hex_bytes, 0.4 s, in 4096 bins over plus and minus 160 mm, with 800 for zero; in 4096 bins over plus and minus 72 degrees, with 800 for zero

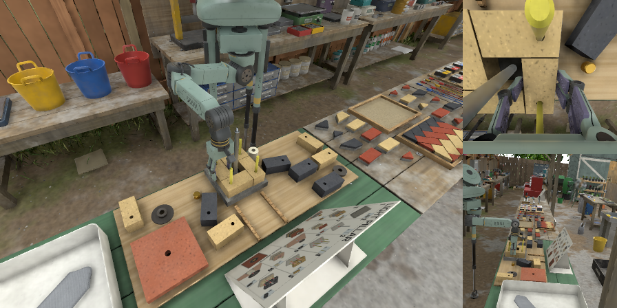R -33 629 544, 0 100 0, -85 0 -52, 61. Base. Camera 715, 1 70 71, 100 -1 0

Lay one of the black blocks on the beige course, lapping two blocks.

80782A6A480180280E6B4800800800
